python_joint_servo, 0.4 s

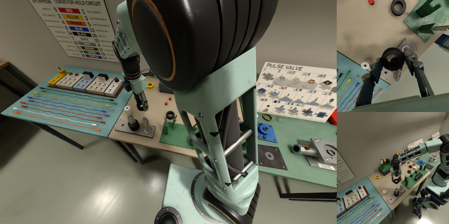R joints -64 24 -19 97 8 60 79, 349 373 193, 0 -1 -100, -59 -81 0, 58. Torso joints 380. Base. Camera -8 150 657, 58 13 -80, 21 -98 0
arm.servo_j([-1.120, 0.422, -0.325, 1.701, 0.143, 1.045, 1.379])
arm.gripper.move(0.058)
torso.move(0.380)
base.move(0.000, 0.000, 0.000)

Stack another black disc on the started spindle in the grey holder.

arm.servo_j([-1.189, 0.426, -0.302, 1.667, 0.138, 1.072, 1.474])
arm.gripper.move(0.049)
